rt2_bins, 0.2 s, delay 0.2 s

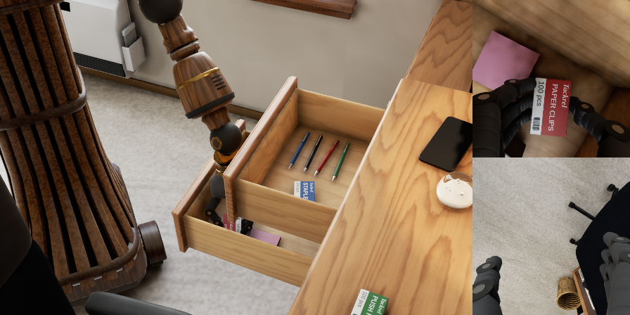R 661 -453 824, 0 0 -100, 0 100 0, 126, tips 0 -75 145, 23 74 147, 0 74 147, -23 74 147. L 308 386 427, 33 -11 -94, -32 -95 0, 39, tips 0 29 144, 23 -28 146, 0 -28 146, -23 -28 146. Camera 1294 129 1635, -69 20 -69, 33 94 -6

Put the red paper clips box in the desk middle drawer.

0 128 128 128 128 128 128 0 128 128 128 128 128 128 128 128 128 128 128 128 128 128 128 128 128 128 206 128 128 128 128 128 128 128 128 128 128 128 128
